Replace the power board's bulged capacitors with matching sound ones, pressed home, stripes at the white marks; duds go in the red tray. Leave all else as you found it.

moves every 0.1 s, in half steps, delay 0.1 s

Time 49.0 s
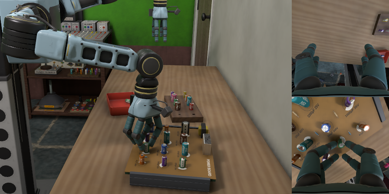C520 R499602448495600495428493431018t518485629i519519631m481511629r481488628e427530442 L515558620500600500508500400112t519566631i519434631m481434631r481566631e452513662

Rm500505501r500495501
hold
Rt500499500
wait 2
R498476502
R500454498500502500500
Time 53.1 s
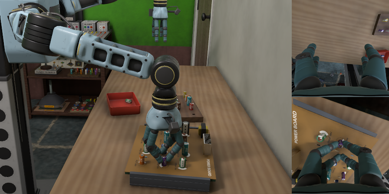C520 R512602432500600500403500476005t518490629i519511631m481505628r481496628e438529446 L515558620500600500508500400112t519566631i519434631m481434631r481566631e452513662

Rt500515493i500472484m500480488r500520488
Rt500511496i500478489m500486493r500514493
hold
hold
R498486502i500479490m500486493r500514493
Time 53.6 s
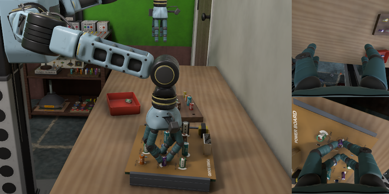C520 R512602432500600500403500476006t518489630i519511631m481506628r481495628e438529446 L515558620500600500508500400112t519566631i519434631m481434631r481566631e452513662

R498472502t500511495i500480490m500487493r500513493
R498452502
R495430507t500513494i500477488m500485492r500515492
R486422527502498502500i500476487m500484491r500516491
R480422552507496503500t500516492i500473484m500481488r500519488
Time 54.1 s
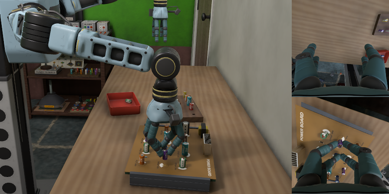C520 R512595432501600500403501476006t518489630i519511631m481506628r481495629e437527446 L515558620500600500508500400112t519566631i519434631m481434631r481566631e452513662

R470440590513492504500t500518491i500470482m500478486r500522486
R460462620515488506500t500520489i500468479m500475483r500525483
R452480641519486507500t500522488i500464475m500472480r500528480
R447488648519486507500
R447490650522486509500t500522487i500463473m500471479r500529478
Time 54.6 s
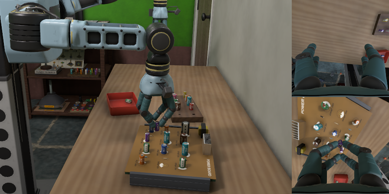C520 R506584450498600507405501470005t518489630i519511631m481505628r481495628e430527443 L515558620500600500508500400112t519566631i519434631m481434631r481566631e452513662

R447492650522486509500e496496501
R447492652522486509500e505488503
R447494652522486509500e511488504
R447494652522486511500t500523487i500462472m500470478r500530477
R447496652522486511500
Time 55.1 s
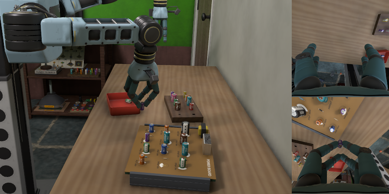C520 R496582481492598520408501461005t518490629i519511631m481505628r481495628e429526442 L515558620500600500508500400112t519566631i519434631m481434631r481566631e452513662

R449498650522486511500
R449500650522486511500
R449502650522486513500
R447502652520486513500e565480536
R447504652520486513500e570480544
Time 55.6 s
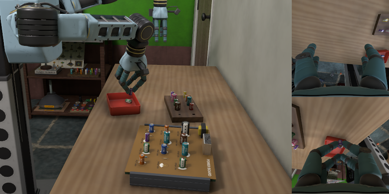C520 R486582512483593532412500452005t518490629i519511631m481505628r481495628e436524446 L515558620500600500508500400112t519566631i519434631m481434631r481566631e452513662

R449504652520486511500e575482553
R449506650520486511500e579490562
R451508648520486511500e580498570
R454520633518488511500e574506571
R461534612516490510500e563514565
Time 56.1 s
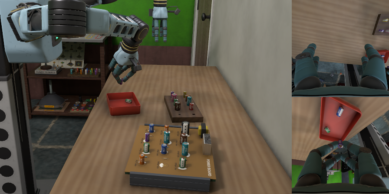C520 R476583544471587541418500443005t518490629i519511631m481505628r481495628e452520457 L515558620500600500508500400112t519566631i519434631m481434631r481566631e452513662

R473546573
R486552537507498505500
R494540513t500522488r500530478
R496522503
Rt500517492i501468479m500477485r500523485
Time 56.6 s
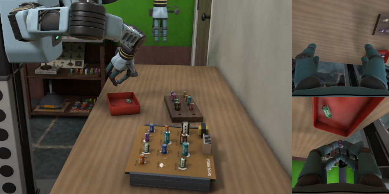C520 R471591559465582545421500439005t518490629i519511631m481505628r481495628e461524466 L515558620500600500508500400112t519566631i519434631m481434631r481566631e452513662

Rt500511495i501476486m500484491r500516491
Rt500508497i501480489m500489494r500511494
Rt500509497i501480490
Ri501480490m500488494r500512494
Rt500511496i501480490r500513493
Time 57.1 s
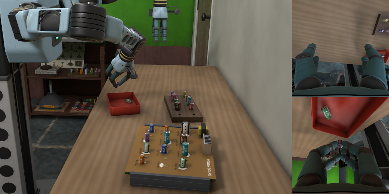C520 R471592559465582545421500439006t518488630i519510631m481506628r481495629e461524467 L515558620500600500508500400112t519566631i519434631m481434631r481566631e452513662

R498502498
Ri501482491r500512494
hold
hold
hold
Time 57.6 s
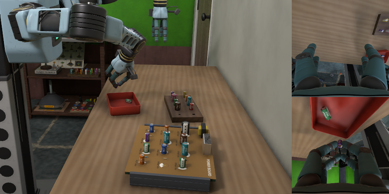C520 R471592559465582545421500439006t518488631i519510631m481506628r481495629e461524466 L515558620500600500508500400112t519566631i519434631m481434631r481566631e452513662

R498518500i501483491m500489494r500511494
R498536500
R498556500
R498564500
R498556500
R498542500500500498500t500509496i501485493m500490495r500510495
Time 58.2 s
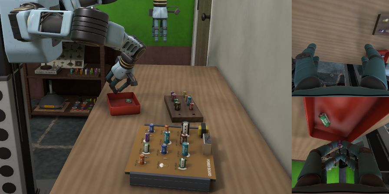C520 R471600559465582545421500439006t518488631i519510631m481506628r481495629e462528468 L515558620500600500508500400112t519566631i519434631m481434631r481566631e452513662

R498524500t500503499i500495498m500497499r500503499
Rt500499500i500501500m500501500r500499500
Rt500497500i500503500m500503500r500497500
Rt500495500i500504500m500505500r500495500
hold
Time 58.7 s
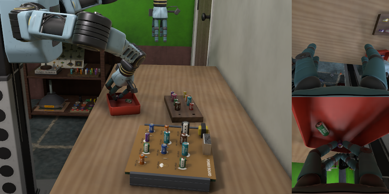C520 R471606559465582545421500439010t518486631i519513631m481508629r481493629e463530469 L515558620500600500508500400112t519566631i519434631m481434631r481566631e452513662

Rt500498500i500504500m500505501r500494501
Rm500505501r500494501
Rm500505501r500494501
Rm500505501r500495501
Ri500501500
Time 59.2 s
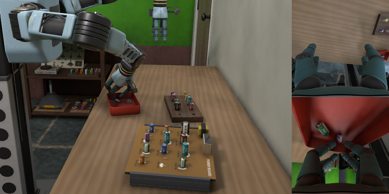C520 R471606559465582545421500439018t518483631i519517631m481514630r481486630e463530469 L515558620500600500508500400112t519566631i519434631m481434631r481566631e452513662

Rt500499500r500498501
Rm500501501
Rm500501501
hold
R498488498
R498466498
R504442501498502498500
R515422504495506497500
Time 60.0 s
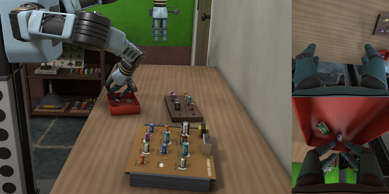C520 R471604559465582545421500439020t518482631i519518631m481518631r481482631e463530468 L515558620500600500508500400112t519566631i519434631m481434631r481566631e452513662

R546426509487514492500e507452517
R587446514477526485500e521446545
R623472521467536481500e534444572
R642488524460544478500e539450593
R650496527458546478500e543462615
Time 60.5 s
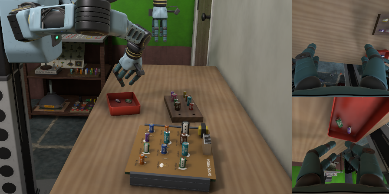C520 R483592560476589539414499449020t518482631i519518631m481518631r481482631e465520473 L515558620500600500508500400112t519566631i519434631m481434631r481566631e452513662

R652504524456546481500e541476629
R652510524455546483500
R649516523455544487500
R627520520462538488500
R593526514470528491500
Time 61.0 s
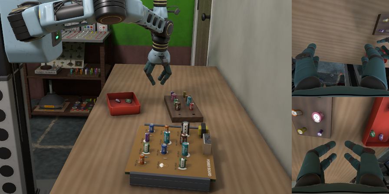C520 R516593565496599513402498480020t518482631i519518631m481518631r481482631e473516500 L515558620500600500508500400112t519566631i519434631m481434631r481566631e452513662

R554524508483518493500
hold
hold
R500502498
hold
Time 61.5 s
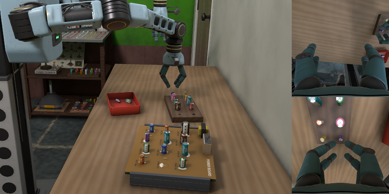C520 R528597567500600500400500493020t518482631i519518631m481518631r481482631e474522516 L515558620500600500508500400112t519566631i519434631m481434631r481566631e452513662

hold
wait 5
R497498496
hold
hold
hold
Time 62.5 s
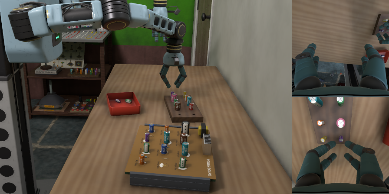C520 R529597567501600500400501493020t518482631i519518631m481518631r481482631e474522515 L515558620500600500508500400112t519566631i519434631m481434631r481566631e452513662

R495516497498500500500
R493532497
R493542497
R495538497
R498524498
R498510498
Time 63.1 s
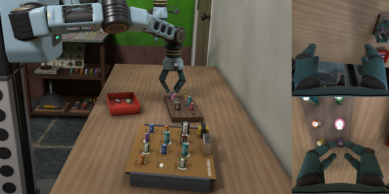C520 R528603566500600499400500493020t518482631i519518631m481518631r481482631e474525516 L515558620500600500508500400112t519566631i519434631m481434631r481566631e452513662

hold
Rt500504500i500495500m500495500r500505500
hold
Rt500504500i500495500m500495500r500505500
Rt500504500i500495500m500495500r500505500
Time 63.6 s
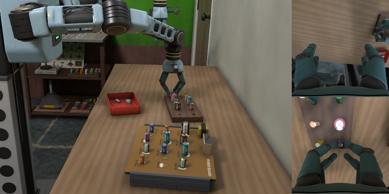C520 R528604566500600499400500493015t518484631i519515631m481515631r481485631e474526516 L515558620500600500508500400112t519566631i519434631m481434631r481566631e452513662

Rt500504500m500496500
Rt500502500i500499500
Rt500514494i500478489m500479489r500521489
Rt500526484i500461471m500463472r500537472
Rt500528482i500458467m500463469r500537469
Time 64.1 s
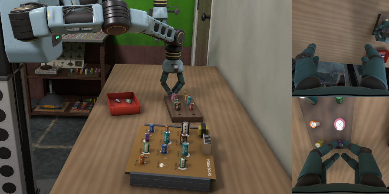C520 R528604566500600499400500493008t518488631i519512631m481507630r481492630e474526516 L515558620500600500508500400112t519566631i519434631m481434631r481566631e452513662

Rt500525485i500461471m500468475r500532475
Rt500523487i500463473m500469477r500530477
Rt500518491i500469480m500475484r500524484
Rt500512495i500476488m500483491r500517491
Rt500509497i500481491m500488494r500512494
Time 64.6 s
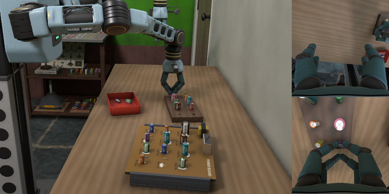C520 R528604566500600499400500493005t518490629i519511631m481505629r481495628e474526516 L515558620500600500508500400112t519566631i519434631m481434631r481566631e452513662

hold
R498488498i500481491r500512494
R498470498
R498442498t500509496i500483492m500489495r500511495
R498416498r500510495
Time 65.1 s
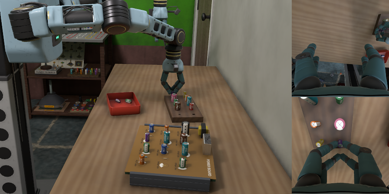C520 R528603566500600499400500493007t518488630i519511631m481505629r481494629e474525516 L515558620500600500508500400112t519566631i519434631m481434631r481566631e452513662

R494406477i500484492m500490495
R490416439500498502500i500482492m500488494r500511494
R486438397t500512495i500479489m500485492r500514492
R482464363501496504500t500514494i500476487m500482490r500518490
R479480343501496504500t500516493i500473485m500479488r500520488e474468375
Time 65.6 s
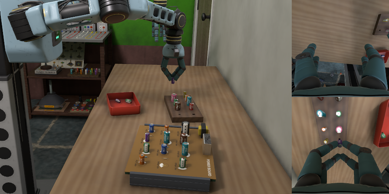C520 R527587559500600500400500492006t518488630i519511631m481506629r481494629e473515506 L515558621500600500508500400112t519566631i519434631m481434631r481566631e452513662

R478490335501494504500t500518491i500471482m500477485r500523485
R478492335498494502500t500520490i500469480m500475483r500525483
R478494335499494504500t500519490r500525484
R478496335e450516390
R478496335499496504500e445522397
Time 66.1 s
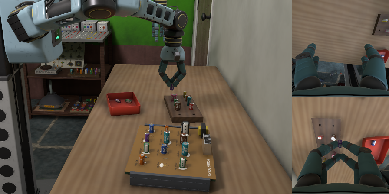C520 R523583526499600500401499489005t518489630i519510631m481505629r481495629e465510480 L515558620500600500508500400112t519566631i519434631m481434631r481566631e452513662

R478498335498494502500t500519490i500468479m500474482r500526483
R478500335498494502500e440532414
R478502335496494503500t500520490r500526482e442534426
R478502335497496505500
R478504335497496505500i500467478
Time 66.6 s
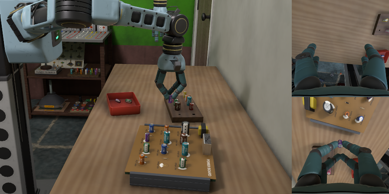C520 R519583492497600500401497485005t518489630i519510631m481505629r481495629e452515459 L515558620500600500508500400112t519566631i519434631m481434631r481566631e452513662

R478504335498496502500
R478506335498494502500
R478506335
R478508337496494503500
R478508339
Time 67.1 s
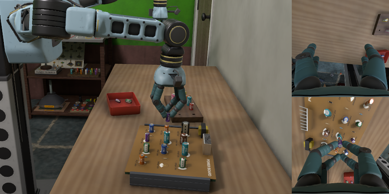C520 R515584458495600500402496482005t518489630i519510631m481505629r481495629e442521449 L515558620500600500508500400112t519566631i519434631m481434631r481566631e452513662

R480522361496496503500
R485544403
R490562447
R494568477
R495554493
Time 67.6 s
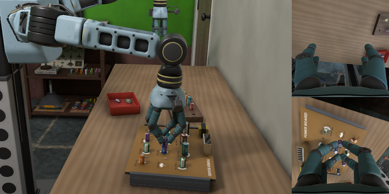C520 R512590432494600499402494480005t518489630i519510631m481505629r481495629e441525448 L515558620500600500508500400112t519566631i519434631m481434631r481566631e452513662

hold
Rt500517492i500471482m500477485r500523486
Rt500511496i500479489m500485492r500515492
R498498502t500508497i500484492m500490495r500510495
hold
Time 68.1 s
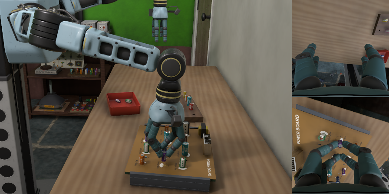C520 R512597431494600499402494479006t518489630i519511631m481505629r481495629e442527448 L515558620500600500508500400112t519566631i519434631m481434631r481566631e452513662

Ri500484493m500490495r500510495
Rm500490495
hold
hold
hold
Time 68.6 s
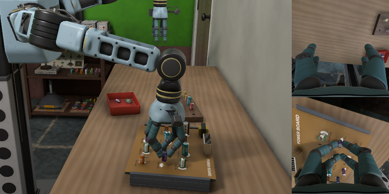C520 R512597431494600498402494479007t518488630i519511631m481506629r481494629e442527449 L515558620500600500508500400112t519566631i519434631m481434631r481566631e452513662

hold
R499498504
hold
hold
R497496505t500508497i500485493m500491495r500509496
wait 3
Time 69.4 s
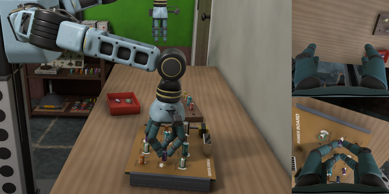C520 R512597432494600498402494479007t518488630i519511631m481506629r481494629e442527449 L515558620500600500508500400112t519566631i519434631m481434631r481566631e452513662

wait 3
R496504501499498496500
R496510499500496490500
R496512499
R496508501
R498506502
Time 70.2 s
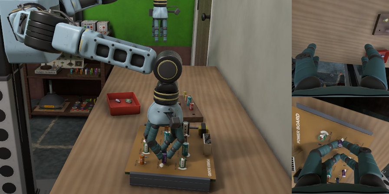C520 R512599431498600499403498478007t518488630i519511631m481506629r481494629e439527447 L515558620500600500508500400112t519566631i519434631m481434631r481566631e452513662

R498506502
hold
Rt500509496i500483491m500489494r500511494
Rt500512495i500480489m500485492r500514492
Rt500514494i500477487m500482490r500517490
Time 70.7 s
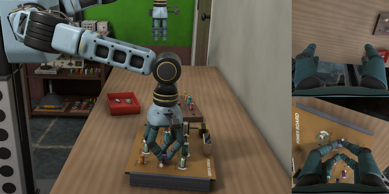C520 R512600432499600498403498478006t518488630i519510631m481506629r481494629e439528447 L515558620500600500508500400112t519566631i519434631m481434631r481566631e452513662

Rt500517492i500473484m500478487r500522487
Rt500520490i500469481m500475483r500525484
Rt500522488i500467477m500472480r500528480
hold
Ri500466477
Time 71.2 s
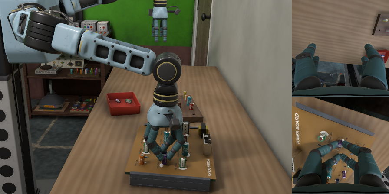C520 R512600432499600498403498478005t518489630i519510630m481505629r481495629e439528447 L515558620500600500508500400112t519566631i519434631m481434631r481566631e452513662

Rt500522488i500466476m500471479
Ri500465476r500529479
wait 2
R496504501
R496508501
R498512500
R498514500
R498516500t500523488i500465475m500470478r500529478
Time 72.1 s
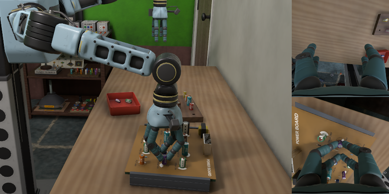C520 R512600432499600498403498478005t518489630i519510630m481505629r481495629e439528447 L515558620500600500508500400112t519566631i519434631m481434631r481566631e452513662

R498518500
R498522498i500464474m500469477r500530478
R498524498
R496526499t500524487i500464475
R496528501r500530477
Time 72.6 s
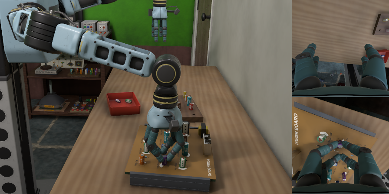C520 R512601431499600498402499478004t518489630i519509630m481505629r481495629e440528448 L515558620500600500508500400112t519566631i519434631m481434631r481566631e452513662

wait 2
Rt500524486i500463473m500468475r500531476
Rt500525486r500532475
Ri500462472m500467474
Rt500525485i500461470m500466472r500533473
R496514501t500526485i500460470
R498502500
R498494500t500526484i500460468m500465471r500534471
